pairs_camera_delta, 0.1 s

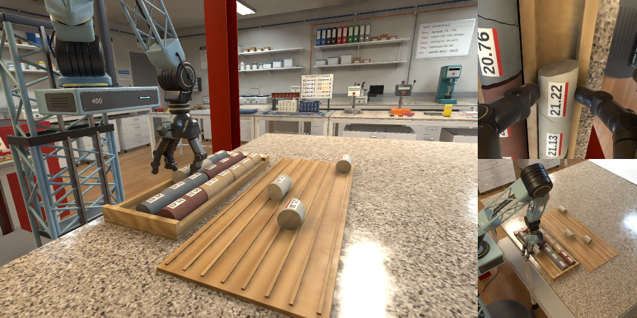R -170 32 828, 3 96 28, -90 -10 42, 38, tips 0 -32 175, 30 95 176, 0 30 177, -30 95 177. Base. Camera 301, -3 -96 -27

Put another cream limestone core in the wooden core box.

position x=+0 y=+1 z=+0 rotation rx=+0.0 ry=+0.0 rz=-0.1 grip=-14 thumb thumb_x=+0 thumb_y=+26 thumb_z=-10 index index_x=+0 index_y=+0 index_z=+0 middle middle_x=+0 middle_y=-39 middle_z=-17 ring ring_x=+0 ring_y=+0 ring_z=+0
